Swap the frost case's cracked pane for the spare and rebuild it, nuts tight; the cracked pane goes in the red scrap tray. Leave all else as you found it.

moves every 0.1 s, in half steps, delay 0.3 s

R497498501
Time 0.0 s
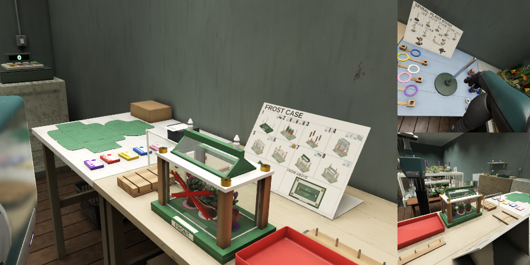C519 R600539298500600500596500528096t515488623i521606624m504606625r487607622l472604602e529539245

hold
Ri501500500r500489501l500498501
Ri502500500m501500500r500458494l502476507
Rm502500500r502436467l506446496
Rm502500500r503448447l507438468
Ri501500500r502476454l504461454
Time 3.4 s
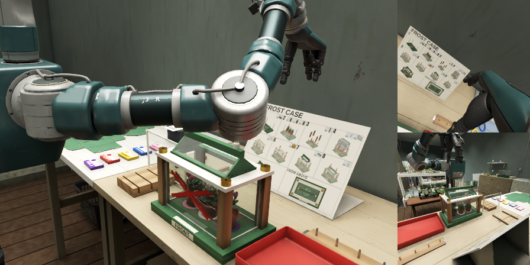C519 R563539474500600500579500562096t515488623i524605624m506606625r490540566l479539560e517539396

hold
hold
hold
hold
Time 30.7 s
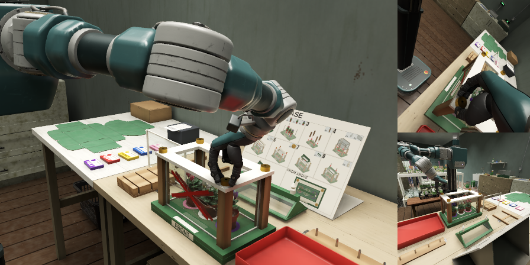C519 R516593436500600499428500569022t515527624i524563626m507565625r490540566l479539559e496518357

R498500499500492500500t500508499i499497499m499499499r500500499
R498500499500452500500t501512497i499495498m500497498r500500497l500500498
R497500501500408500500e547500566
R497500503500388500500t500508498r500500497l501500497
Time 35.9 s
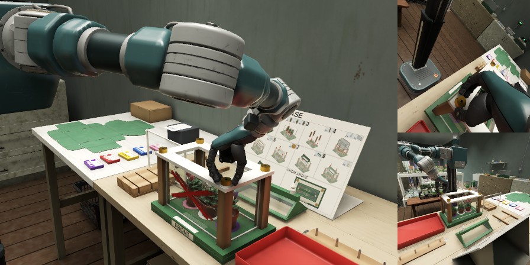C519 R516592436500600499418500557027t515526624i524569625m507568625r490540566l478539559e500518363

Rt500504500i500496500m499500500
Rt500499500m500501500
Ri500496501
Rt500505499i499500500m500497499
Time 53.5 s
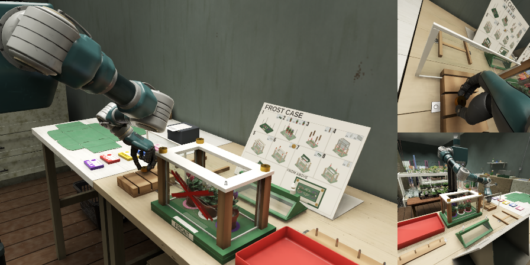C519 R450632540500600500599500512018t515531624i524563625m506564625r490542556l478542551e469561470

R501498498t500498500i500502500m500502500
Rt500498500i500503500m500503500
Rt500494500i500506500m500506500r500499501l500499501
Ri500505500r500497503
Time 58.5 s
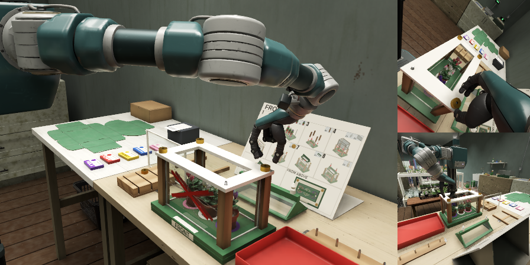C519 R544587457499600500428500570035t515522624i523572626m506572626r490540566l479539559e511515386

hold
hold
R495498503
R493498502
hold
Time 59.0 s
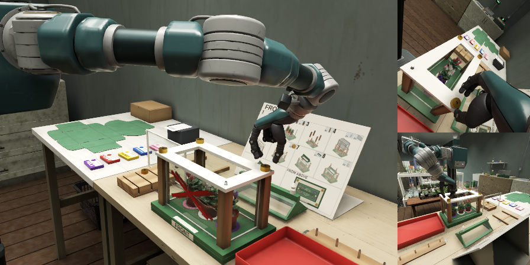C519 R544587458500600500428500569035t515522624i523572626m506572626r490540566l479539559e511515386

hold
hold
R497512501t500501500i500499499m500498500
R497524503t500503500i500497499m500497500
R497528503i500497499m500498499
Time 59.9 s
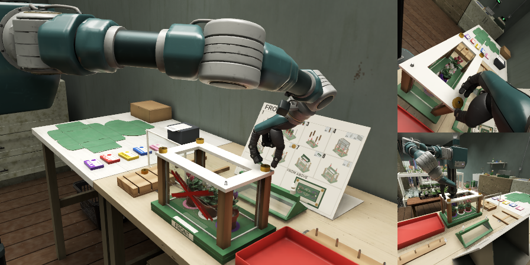C519 R544591458500600500428500569031t515524624i523569625m506570625r490540566l479539559e511517388

Rt500503500m500495500
Rt500499500i500496500m500495500
Ri500501500m500495500
Rt500504499i500499499m500499499r500500499
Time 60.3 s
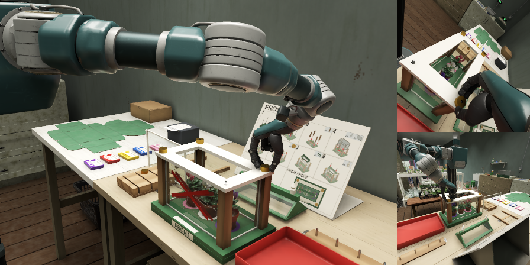C519 R544593458500600500427500568023t515527624i523565625m506565625r490540566l479539560e512518388

Rt501512497i499495498m500496497r500500497l500501498
R498500499500492500500t501516496i499493498m500495497l501500497
R496498499500452500500t501512497i499495499r500500497l501500497
R496498499498410499500t501512497i499493499m499493498r500500497l501501497
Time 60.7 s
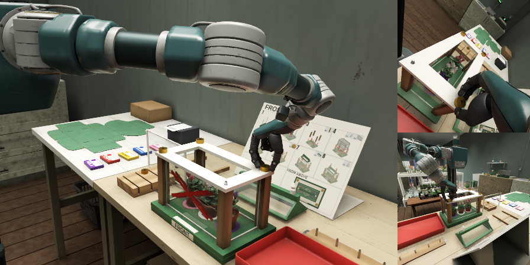C519 R543593458500600500427500568021t515527624i523564625m506562626r490540566l479539560e512518388

R496500501498390499500t501512497i499492498m499493497r500500497l501500497
R496498501498386499500t501514496m500493497r500500497l500500498
R496498499498386499500t500516495i499491497m500493497r500500497l500500498e503492592
R498498499498386499500t500518494i499490497m500492497l500500498
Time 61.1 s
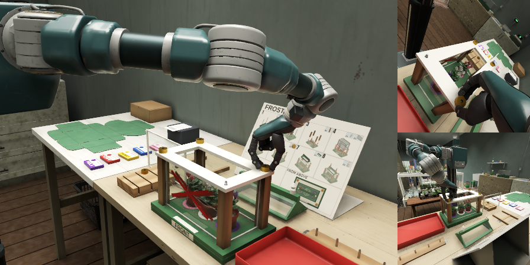C519 R544593458500600501408500539018t515530624i523564625m506563625r490540562l479539556e514519398

R498498499498386499500t501519494r500501497l500501498
R497498501498386499500t501518494l500501498
R497498501501386498500
R498498499501386498500
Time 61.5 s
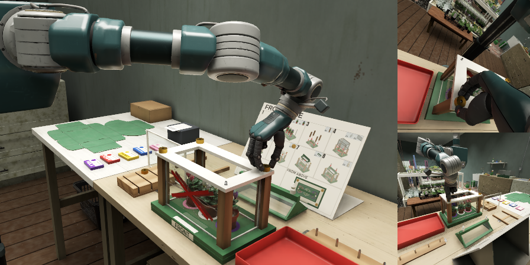C519 R544593458500600501410500456018t515530624i523563625m506562625r490540559l479540554e515518415

R498498499499386497500r499501499l500501499
R499498502498386499500e500466475
R499498502500386500500
R499498502500386500500r500502499
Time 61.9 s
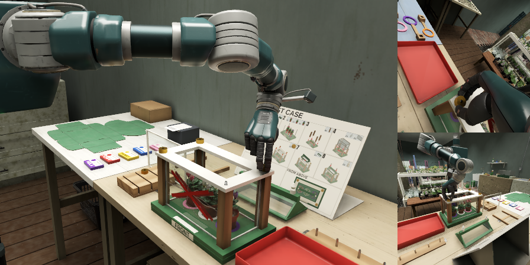C519 R544593458500600501475501403017t515530624i524563625m506562625r490541557l479541552e515513417

R499498502500386500500e496496425
R499500502501386498500e491516402
R499498502501388498500
R499498502501388498500
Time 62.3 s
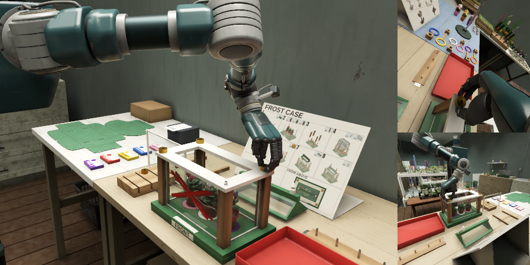C519 R544593458499600500557501418017t515530624i524563625m506562625r490542556l478542551e514506407

R497500501500386500500e467520392
R497500501498388499500
R498500499501402498500
R497500501501416498500
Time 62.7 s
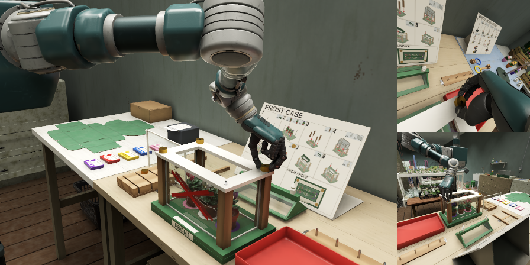C519 R543593458499600500599501489017t515529624i523562625m506561625r490543556l478542551e511507387

R497500501500428500500t501515496i499493498m500495498
R497500501500456500500t500505499i500498499m500498499
Rt500499500i500501500m500501500
R498500499500500500500t500499500i500502500m500502500
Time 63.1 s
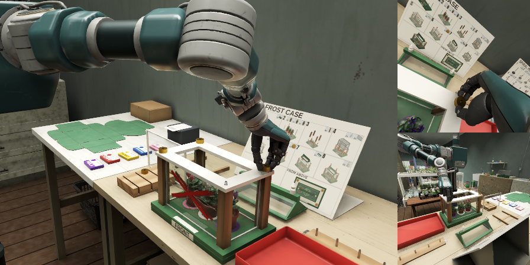C519 R543593458500600499580501560017t515529624i524562625m506561625r490543556l478542551e505510371

R498500499500508500500t500501500i499500500m500501500e499514497
R496498499500538500500t500501500i500501500m500501500e502522501
R496496499500568500500t500497499i500504500m500504500
R497496503501586498500t500495499i500506500m500506500r500499502l500499501
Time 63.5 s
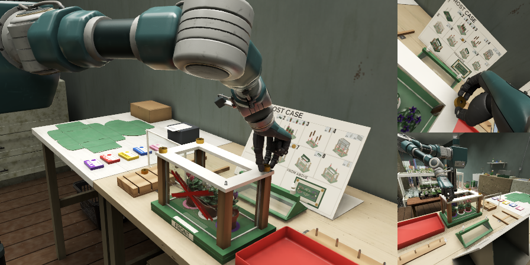C519 R543593458500600499567500574021t515527624i524563625m506562625r490543556l478542551e504509369

R497498503501602498500t500495500i500505500m500506500r500498506l501498505
R497498503501612498500t500499500r500498504l500499504e536506582
R497498503500614500500t500501501r500499507l500499503
R496498501500614500500r500499505l501498503e529504596
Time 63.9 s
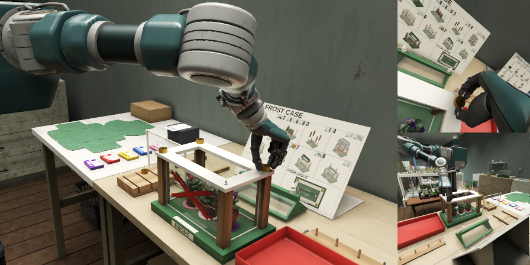C519 R543593458499600500592501539027t515525624i523567625m506566625r490543556l478541551e506513373

R494500498500614500500r500499505l501498503
R496498501497616501500r500500502
R496498501499616502500r500500501
R494500500499614502500l500501501e506504578
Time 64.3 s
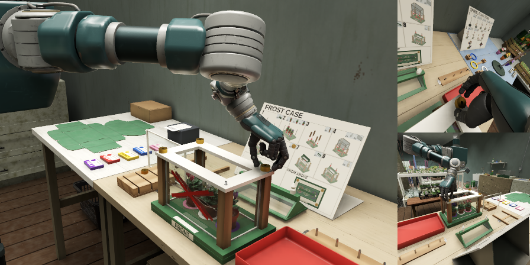C519 R544593458500600501590501457031t515524624i523570625m506570625r490541563l478539556e513514392

R494500500499612502500e502480575
R496496501500614500500l500501501
R496496501500614500500l500500501e498498544
R496500499500614500500
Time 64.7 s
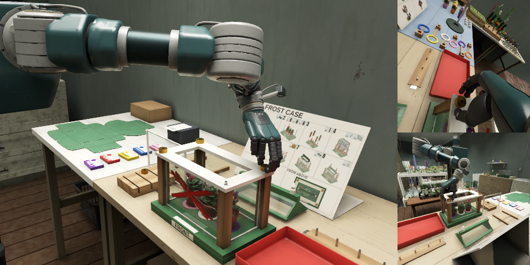C519 R543593458500600500526501403031t515524624i523570625m506570625r490540566l479538558e515517409

R499494502501614498500
R496500499502612501500
R497500497502612501500
R497498497502612501500
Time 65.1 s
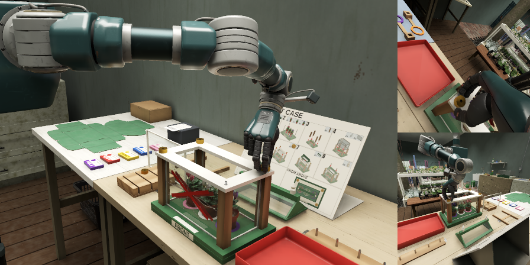C519 R544593459500600500443500418031t515524624i523570625m506570625r490540566l478539559e514516418

R496500499500614500500
R496500501500614500500t500502500i500498500m500498500
R496500499501614498500t501506499i500499500
R496498499503594499500t500501500i500500501m500500501
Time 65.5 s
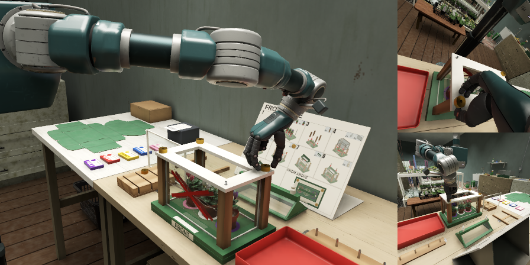C519 R544593458500600500401500489031t515524624i523570625m506570625r490540566l478539559e514521409

R494498500503550499500t500505500i500496500m500496500
Rm500495500
Rt500504500i500494500
Rt500499500i500495500m500495500
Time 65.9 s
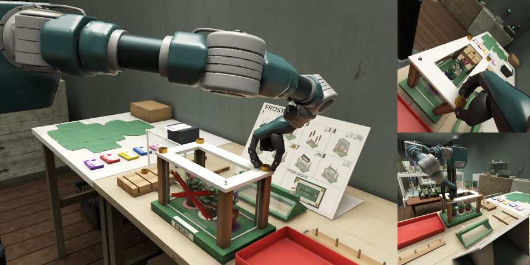C519 R544593458500600499423500564026t515528624i523569625m506568625r490540566l478539559e512521389

Ri500496500m500495500
Ri500499500m500495500
Rt500504499i500498499m500499499
Rt501513497i499495498m500497498r500500499l501501499
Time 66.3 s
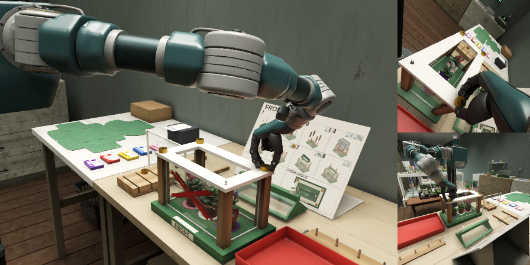C519 R544593458500600500427500569021t515528625i524564626m506563625r490540566l478539559e511521387

R499500497t501519495i499492498m500495497r500500497l501501497
Rt501517495m500494497
Ri499491498m500493497r500500497
Rr500500497l500500498
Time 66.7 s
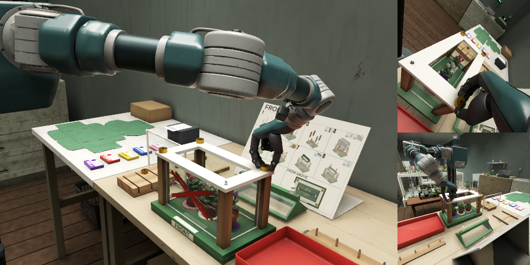C519 R543593458500600500427500569018t515528624i524562625m506561625r490540565l479539559e511521387

Ri498491497l500500498
R496498499500496500500t502515496r500500497l500501498
R496500499500462500500t502514496r500500497l500501498
R496500499498416499500l500501498
R496500499498392499500r500501497l500501498
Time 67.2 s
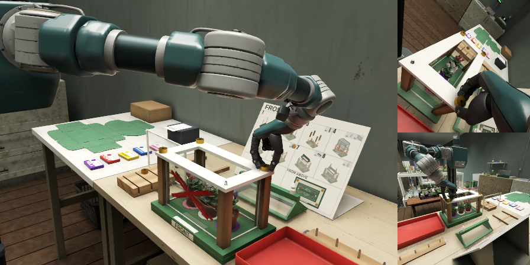C519 R544593458500600500427500568017t515529624i524562626m506561625r490540561l479540555e511521387

R496500499498386499500l500501498
R496498499498386499500t501513497i499492498m500494498
R496498499498386499500e501484574
R496498499498386499500t501512497m500495498r499501499
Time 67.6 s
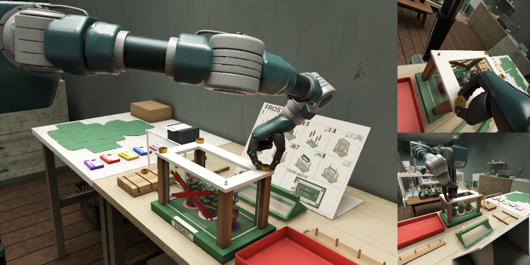C519 R544593458500600501401500513017t515529624i523562626m506561625r490541558l478541552e514522401

R498500499498384499500
R498500499500386500500r500502499
R498498499500386500500
R498500499500386500500
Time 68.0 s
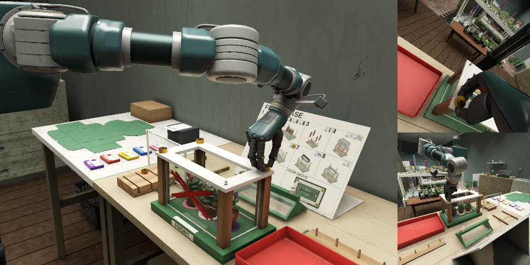C519 R543593458500600500426500433018t515529625i523562626m506561625r490542556l478542551e514519416

R498500499499386497500
R500498500499388497500
R500498500498388499500e498468451
R499500502500386500500
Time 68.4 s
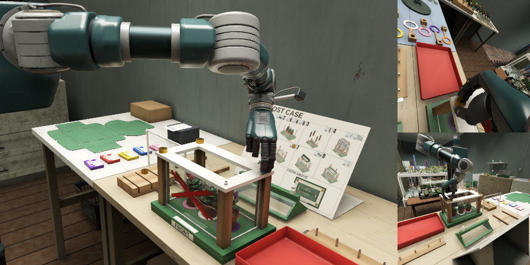C519 R543593458499600500503500400018t515529625i523562626m506561625r490543556l478542551e515514414

R499500502500386500500
R499500502500386500500e484504404
R499500502498386499500
R497500501501386498500e467518390
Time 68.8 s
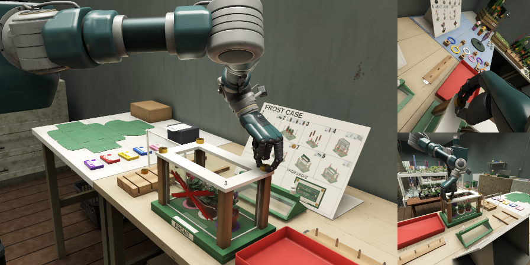C519 R544593458499600500578501437018t515529625i523562626m506561625r490543556l478542551e514508403

R498500499501388498500
R498500499500400500500
R498500499498414499500
R498500499500424500500t500510497i500494498m500497499
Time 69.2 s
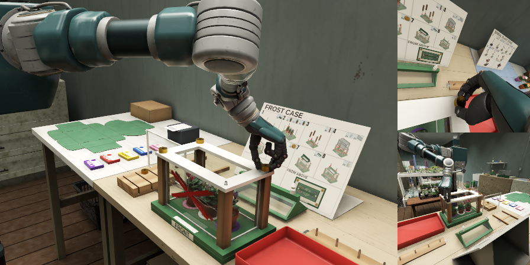C519 R544593458499600500598501518018t515529625i523562626m506560625r490543556l478542551e509509381

R498500499502452501500t500504499i500498499m500499499
R498500499503486499500t500499500i500501500m500501500
R496500499500530500500t500499500m500501500e501526496
R496498499500566500500t500498500i499502500m500502500
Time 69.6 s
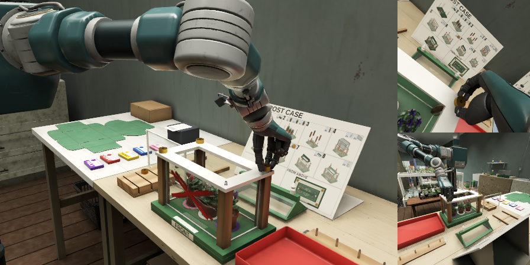C519 R544593458500600500570501572018t516529624i524562626m506561625r490543556l478542551e504510369

R498498499500588500500t500498500i499502500m500502500
R499496504500602500500t500496500i499505500m500504500
R497496503501612498500t500496500i500507500m500506500r500499502l500500503
R497498501501614498500t500498500i501505500r500498506l500499504
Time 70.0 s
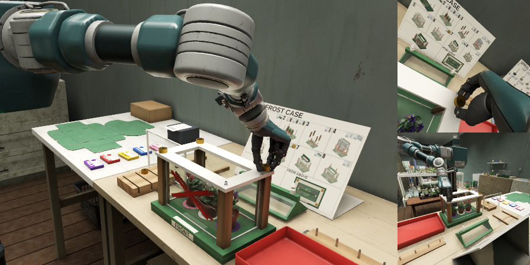C519 R543593458499600500587501549023t516527625i523565626m507563625r490543556l478542551e504513369

R497498501500614500500i501501500r500498504l500499503
R496498501499614502500r500497504l501498505e524508599
R496498501499616502500r500499505
R496496501497616501500l500500502
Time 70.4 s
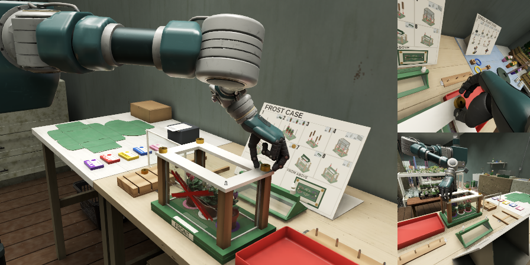C519 R544593458500600501595500469032t515523624i523571626m507569625r490541559l478541554e511516385

R493498502499614502500l500500502e506498578
R493500502499614502500r500500502e502476575
R497496501500614500500e500480563
R497496501500614500500
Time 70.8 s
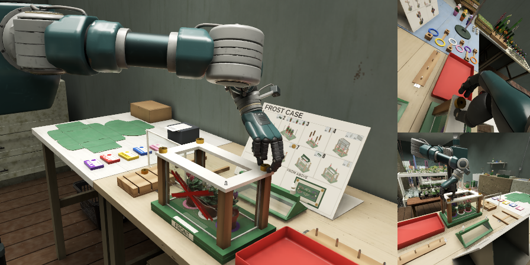C519 R544593458500600500538500407031t515523625i524570626m507569625r490540565l478540558e514519404

R498496499500614500500
R496500499502612501500
R496500499502612501500
R496498499500612500500
